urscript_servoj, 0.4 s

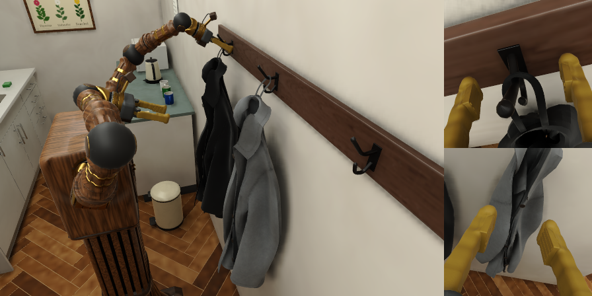R joints 157 40 105 142 -80 -100 103, 275 -132 1601, 93 0 -38, 0 -100 0, 46. L joints 137 43 82 81 83 71 40, 610 282 1674, 86 0 -50, 0 -100 1, 83. Torso joints 678. Camera 213 -944 2003, 24 80 -55, 96 -30 0
servoj([2.7400, 0.6935, 1.8395, 2.4735, -1.3893, -1.7434, 1.7920]) # right
rq_move(138) # right
servoj([2.3952, 0.7581, 1.4252, 1.4161, 1.4432, 1.2407, 0.6967]) # left
rq_move(43) # left
set_torso([0.678])

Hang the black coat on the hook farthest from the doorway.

servoj([2.7403, 0.6928, 1.8397, 2.4718, -1.3888, -1.7435, 1.7908]) # right
servoj([2.5181, 0.8522, 1.4629, 1.5986, 1.4738, 1.3619, 0.7623]) # left
